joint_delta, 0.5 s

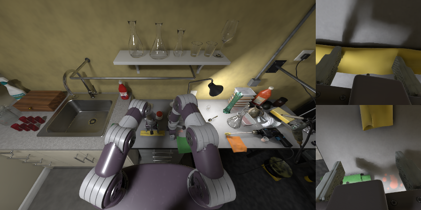R joints -11 59 16 93 -1 12 -78, 444 -115 850, 0 0 -100, 100 1 0, 94. L joints -18 68 13 77 0 22 11, 484 49 832, 0 0 -100, -13 -99 0, 94. Torso joints 821. Base. Head 0 48. Camera 22 0 1695, 67 0 -74, 0 -100 0

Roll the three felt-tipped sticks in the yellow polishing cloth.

R500499500501500499500500 L500484502511499502502500 B500500500
